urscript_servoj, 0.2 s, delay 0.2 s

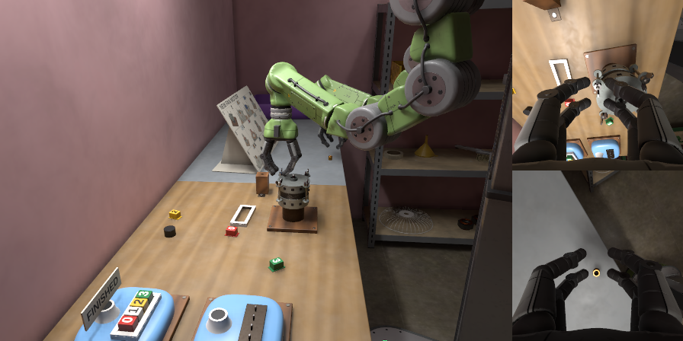R joints 22 18 -2 85 121 117 -57, 477 -452 68, -5 -34 -94, -99 13 0, 30, tips 18 -23 146, 18 23 146, -18 23 146, -18 -23 146. L joints -20 -14 55 69 113 150 148, 449 87 148, -3 10 -99, -98 -20 1, 21, tips 19 18 146, 18 -19 147, -18 -18 147, -18 18 147. Torso joints 807. Base. Camera -29 1008 563, 48 -79 -37, -86 -51 -4
servoj([0.3915, 0.3159, -0.0312, 1.4779, 2.1120, 2.0482, -0.9942]) # right
rq_move(194) # right
set_thumb([0.018, -0.023, 0.146]) # right
set_index([0.018, 0.023, 0.146]) # right
set_middle([-0.018, 0.023, 0.146]) # right
set_ring([-0.018, -0.023, 0.146]) # right
servoj([-0.3489, -0.2421, 0.9672, 1.1961, 1.9702, 2.6137, 2.5805]) # left
rq_move(213) # left
set_thumb([0.019, 0.018, 0.146]) # left
set_index([0.018, -0.019, 0.147]) # left
set_middle([-0.018, -0.018, 0.147]) # left
set_ring([-0.018, 0.018, 0.147]) # left
set_torso([0.807])
set_base([0.000, 0.000, 0.0000])

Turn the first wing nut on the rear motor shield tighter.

servoj([0.3914, 0.3167, -0.0316, 1.4769, 2.1123, 2.0476, -0.9940]) # right
set_thumb([0.018, -0.024, 0.146]) # right
servoj([-0.3479, -0.2497, 0.9652, 1.2083, 1.9728, 2.6071, 2.5812]) # left
rq_move(239) # left
set_thumb([0.019, 0.012, 0.146]) # left
set_index([0.018, -0.011, 0.147]) # left
set_middle([-0.018, -0.010, 0.147]) # left
set_ring([-0.018, 0.010, 0.147]) # left
set_base([0.000, 0.000, -0.0003])
